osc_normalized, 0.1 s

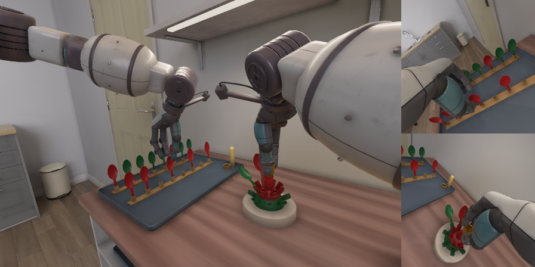R 784 51 131, 0 0 -100, 94 35 0, 17, tips 21 37 153, 34 74 155, 9 77 154. L 726 381 114, -1 0 -100, 5 -100 0, 29, tips 21 -33 153, 33 -81 155, 9 -83 154. Base. Camera 348 -147 323, 70 68 -23, 68 -73 -7

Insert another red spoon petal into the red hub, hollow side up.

[0.000, 0.000, 0.000, 0.000, 0.000, 0.000, 0.96, 0.000, 0.000, 0.000, 0.000, 0.000, 0.000, 0.000, 0.000, 0.000, 0.001, 0.006, -0.036, 0.000, 0.000, 0.000, 0.63, 0.001, -0.010, 0.000, 0.000, 0.008, 0.000, 0.000, 0.006, 0.000, 0.000, 0.000, 0.000]
